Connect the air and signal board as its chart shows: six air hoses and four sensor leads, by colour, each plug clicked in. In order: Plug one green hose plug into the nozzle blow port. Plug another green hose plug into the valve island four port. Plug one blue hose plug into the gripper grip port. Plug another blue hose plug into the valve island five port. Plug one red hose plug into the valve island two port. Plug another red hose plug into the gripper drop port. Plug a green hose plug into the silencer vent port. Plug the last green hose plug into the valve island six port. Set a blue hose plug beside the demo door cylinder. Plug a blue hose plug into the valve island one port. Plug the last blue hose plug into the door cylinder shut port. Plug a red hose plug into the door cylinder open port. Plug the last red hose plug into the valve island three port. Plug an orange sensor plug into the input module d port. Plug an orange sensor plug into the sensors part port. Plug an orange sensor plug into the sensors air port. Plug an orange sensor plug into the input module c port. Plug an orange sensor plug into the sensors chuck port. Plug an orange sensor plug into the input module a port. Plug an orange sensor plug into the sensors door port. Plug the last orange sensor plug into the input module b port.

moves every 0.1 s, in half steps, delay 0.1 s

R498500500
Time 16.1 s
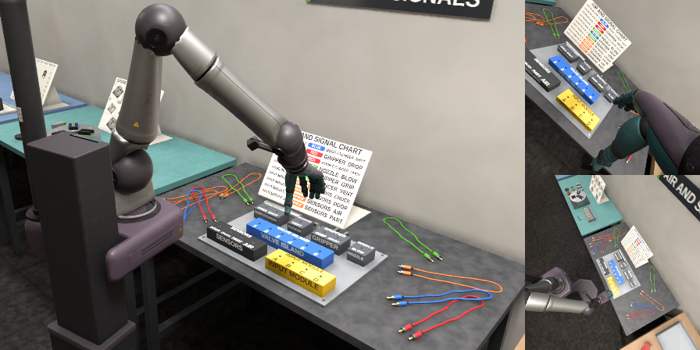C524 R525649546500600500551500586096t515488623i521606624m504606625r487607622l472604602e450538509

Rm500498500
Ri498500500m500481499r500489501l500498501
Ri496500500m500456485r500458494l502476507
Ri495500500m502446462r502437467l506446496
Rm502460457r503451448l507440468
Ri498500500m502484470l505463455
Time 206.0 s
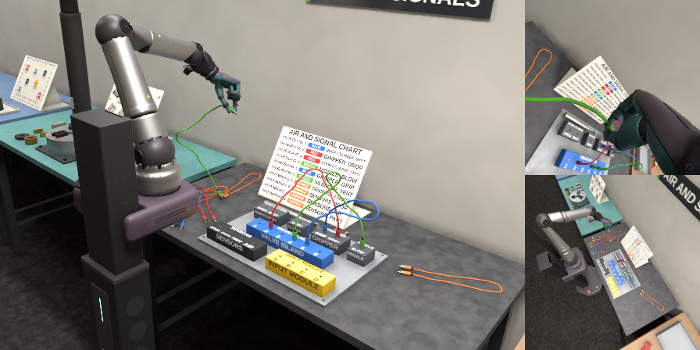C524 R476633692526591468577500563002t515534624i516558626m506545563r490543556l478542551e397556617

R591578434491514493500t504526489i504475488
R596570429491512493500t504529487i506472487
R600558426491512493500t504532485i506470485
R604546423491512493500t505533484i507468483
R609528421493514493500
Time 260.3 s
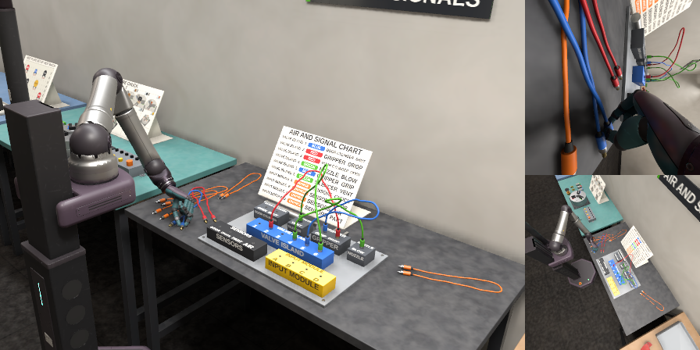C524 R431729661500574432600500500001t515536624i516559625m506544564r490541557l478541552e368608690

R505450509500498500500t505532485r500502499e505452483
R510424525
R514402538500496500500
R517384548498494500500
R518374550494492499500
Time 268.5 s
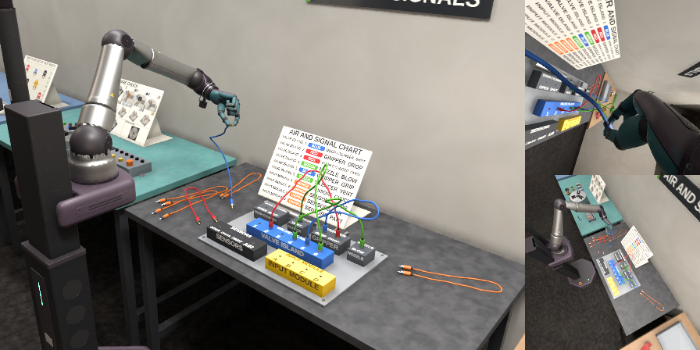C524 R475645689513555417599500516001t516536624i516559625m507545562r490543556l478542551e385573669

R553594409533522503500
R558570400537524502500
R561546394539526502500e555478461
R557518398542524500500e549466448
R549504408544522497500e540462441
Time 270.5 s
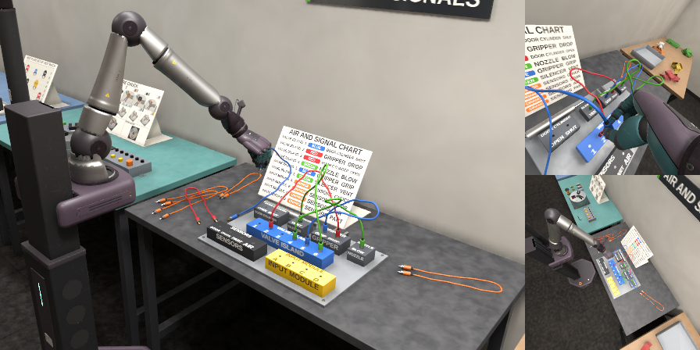C524 R501663643510596526594500466001t516536624i516559625m507545562r490543556l478542551e405555630

R495500491544514481500
R495502493544514481500
R495504493544512481500
R495516493543512479500
R495534495543512479500e560526485
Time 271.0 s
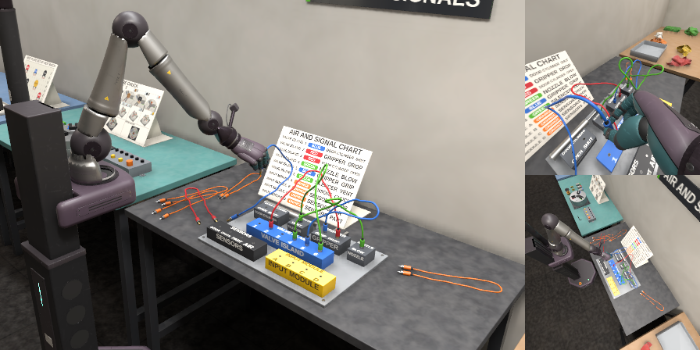C524 R501663643526581553590500457001t516536624i516559625m507545562r490543556l478542551e408553619

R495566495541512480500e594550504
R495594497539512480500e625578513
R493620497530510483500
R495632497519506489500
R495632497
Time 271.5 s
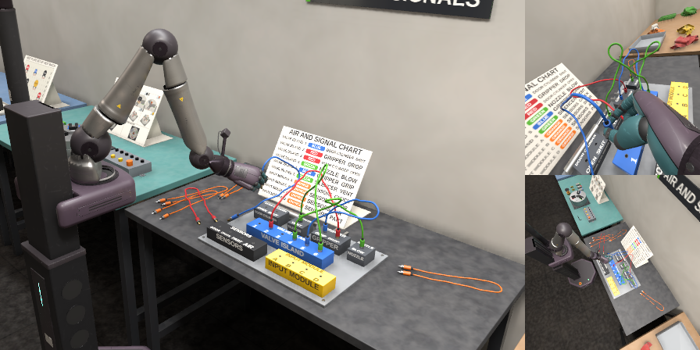C524 R501680643540560569586500449001t516536624i516559625m507545562r490543556l478542551e428565618

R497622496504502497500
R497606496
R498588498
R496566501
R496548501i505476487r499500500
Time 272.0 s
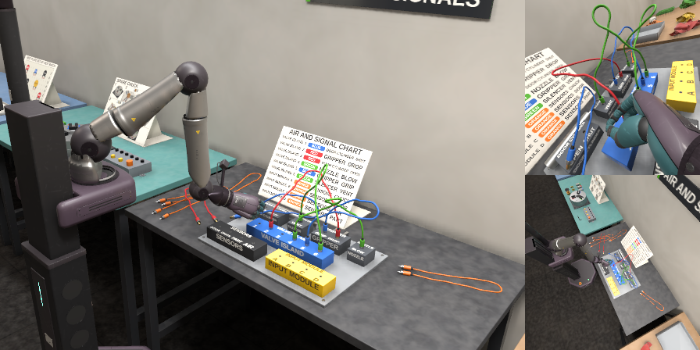C524 R501703642542558570586500449000t514543622i517551623m507545562r490543556l478542551e448588621

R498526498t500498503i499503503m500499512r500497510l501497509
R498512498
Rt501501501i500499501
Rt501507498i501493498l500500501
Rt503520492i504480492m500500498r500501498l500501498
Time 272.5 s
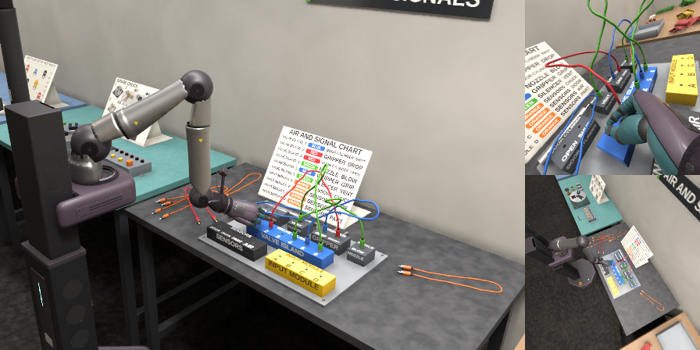C524 R501708642542558570586500448000t514542625i516554626m507544574r490540565l479538560e452594622

Rt502517493i503483493m500500497r500500497l501500497
Rt501507498i501493498m500500497r500500497l501501497
Rt502502499i501498499m500500498
Rt501497500i500502500m500499500l500501500
Rt501489500i499510500m500500502r500500502l500500502
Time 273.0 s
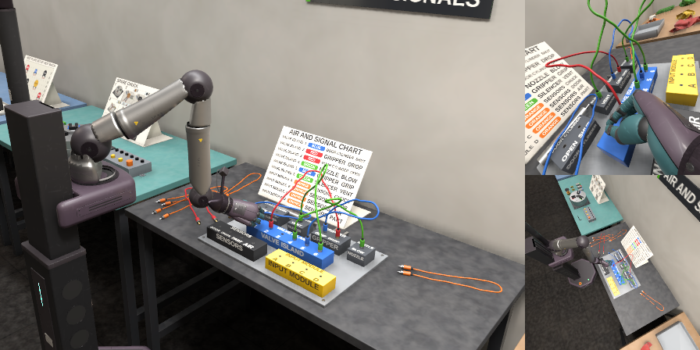C524 R501708643542558570586500448000t514542624i517553626m507544571r490540562l479540556e452594622

Rt500485500i498513500m500500504r499500503
Ri499511500r500500502
Ri499506500r500500502l500500502
hold
hold
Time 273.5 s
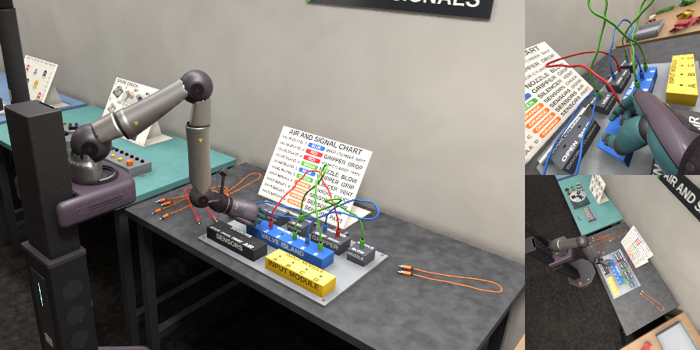C524 R501708642542558570586500448013t515527624i515567626m507544575r490540566l479539559e452594622

hold
R496492501496506499500
R495486505492514499500t500501500
R492478511486522500500
R488476514482530501500
R485476519478536499500
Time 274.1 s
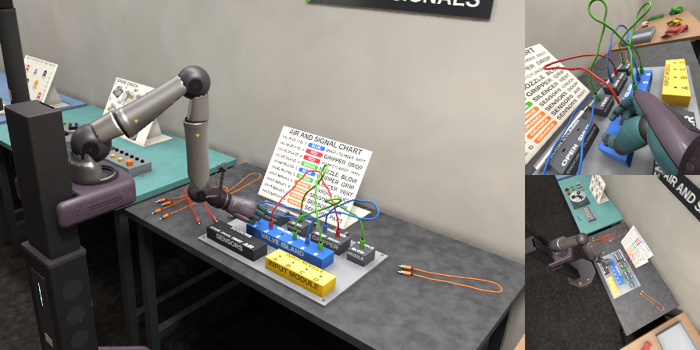C524 R501706643548561563581497441013t515527624i515567626m507544575r490540566l479540560e450592626

R483478521474538500500
R481480523472538500500
R481482523472540502500
R482482525472540504500
R484484525472540504500
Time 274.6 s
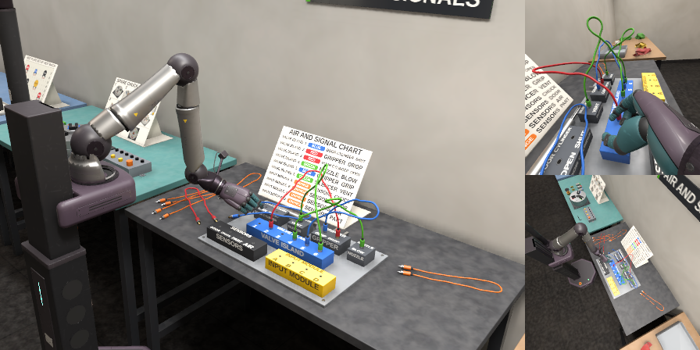C524 R498702647561571535562484423013t515527624i515567626m507544575r490540566l479540560e439586642

R484484527473538506500
R484486527473538506500
R484492527471538510500
R484496527472538512500
R484498527472538514500
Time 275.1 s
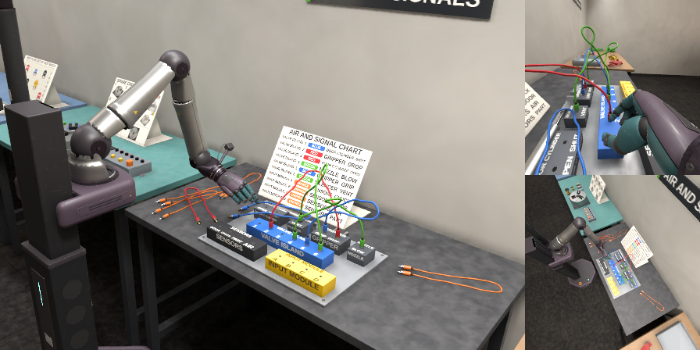C524 R495699651563578503541470414013t515527624i515567626m507544575r490540566l479540560e432585653

R484500527474536516500
R484500527474536518500
R484500529477536522500
R484498529480534525500
R486498528484534529500
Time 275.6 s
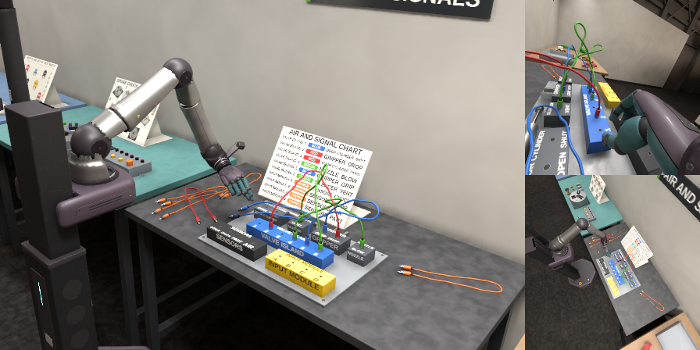C524 R492699656549583473522458412013t515527624i515567626m507544575r490540566l479540560e433592658

R486498526488534530500
R486500528495534531500
R486498526499532533500
R488498524505532534500
R489498522509530535500
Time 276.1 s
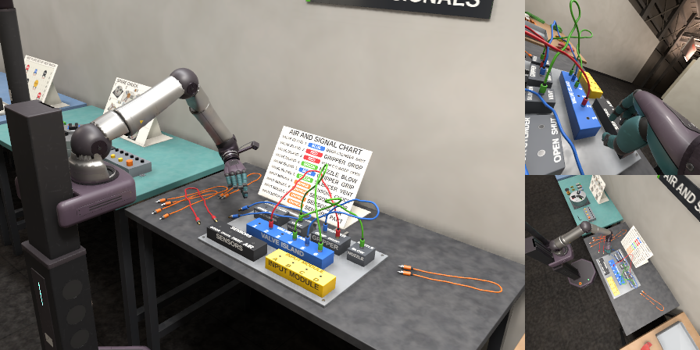C524 R488700662521589459510456411013t515527624i515567626m507544575r490540566l479540560e437601659

R489498522513530534500
R489498520517530532500
R489498518521530529500
R488500516524530527500
R488502516526530524500
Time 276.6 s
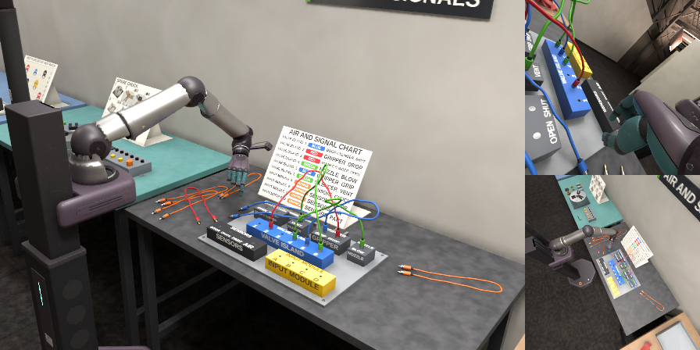C524 R484700667491594468499467405013t515527624i515567626m507544575r490540566l479540560e443606655

R490508514528532524500
R490516512528532522500
R489526510529532520500
R489530510529530518500
R491534507529530516500
